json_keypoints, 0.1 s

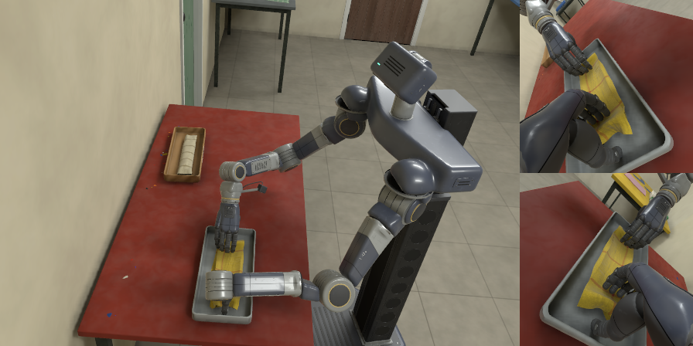R 497 -18 23, 1 0 -100, 20 98 0, 52, tips 15 13 124, 21 80 125, 4 81 126, -13 81 122, -27 83 110. L 544 218 24, 0 0 -100, 20 98 0, 53, tips 15 -13 125, 21 -80 125, 4 -81 125, -12 -81 122, -27 -83 109. Base. Camera 682 1061 1135, -19 -78 -60, -98 17 8
{"right": {"points": [496.0, -18.5, 143.2, 489.5, -53.5, 23.1, 503.7, 17.4, 23.4], "thumb": [14.9, 13.3, 124.4], "index": [20.7, 80.4, 125.1], "middle": [4.0, 80.9, 125.6], "ring": [-12.7, 80.9, 121.6], "little": [-27.3, 82.8, 109.6]}, "left": {"points": [543.8, 218.3, 143.6, 550.9, 254.1, 23.6, 536.7, 182.7, 23.6], "thumb": [14.9, -12.6, 124.7], "index": [20.8, -80.3, 125.2], "middle": [4.0, -80.5, 125.4], "ring": [-12.4, -80.8, 121.8], "little": [-27.3, -83.0, 109.1]}, "base": [0.0, 0.0, 0.000]}

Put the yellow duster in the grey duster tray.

{"right": {"points": [494.4, -21.8, 160.2, 487.9, -56.8, 40.1, 502.0, 14.0, 40.4], "thumb": [14.7, 12.8, 124.5], "index": [20.6, 80.5, 125.4], "middle": [4.0, 80.8, 125.6], "ring": [-12.3, 80.2, 121.9], "little": [-27.2, 83.0, 109.6]}, "left": {"points": [544.1, 221.7, 160.9, 551.3, 257.1, 40.9, 537.2, 186.6, 40.8], "thumb": [15.0, -13.2, 124.7], "index": [20.8, -80.2, 125.2], "middle": [3.9, -79.7, 125.3], "ring": [-12.4, -80.9, 121.7], "little": [-27.6, -82.8, 109.4]}, "base": [0.0, -0.1, 0.000]}
